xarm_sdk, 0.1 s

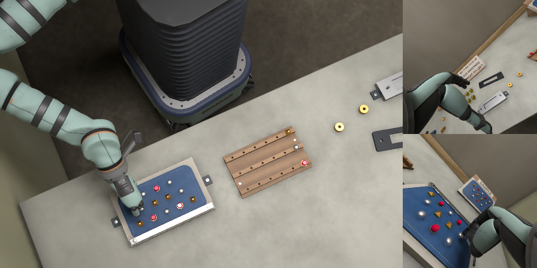R 507 -423 48, 24 -4 -97, 96 -13 24, 0, tips 18 37 67, 14 40 105, 5 37 63. L 493 264 296, 0 0 -100, -100 0 0, 81, tips 13 10 103, 18 -89 104, 3 -90 105. Base. Camera 702 -375 1265, -21 13 -97, 54 84 0
right.set_servo_cartesian([506.8, -422.6, 48.5, 166.1, 0.2, 82.3])
right.set_gripper_position(0)
right.move_thumb(17.8, 37.0, 67.4)
right.move_index(14.5, 39.9, 104.5)
right.move_middle(5.3, 36.6, 62.5)
left.set_servo_cartesian([493.4, 264.4, 295.7, 179.9, 0.0, -90.0])
left.set_gripper_position(850)
left.move_thumb(12.7, 10.3, 103.3)
left.move_index(17.8, -89.0, 104.3)
left.move_middle(3.5, -89.5, 105.3)
base.move(0.0, 0.0, 0.0)

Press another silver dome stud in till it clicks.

right.set_servo_cartesian([506.6, -424.8, 44.3, 166.2, 0.2, 82.2])
right.move_thumb(17.7, 37.1, 67.2)
right.move_index(14.3, 39.2, 104.2)
right.move_middle(5.4, 36.6, 62.1)
left.set_servo_cartesian([494.1, 264.2, 295.0, 179.8, 0.0, -90.0])
base.move(0.0, 0.2, 0.0)
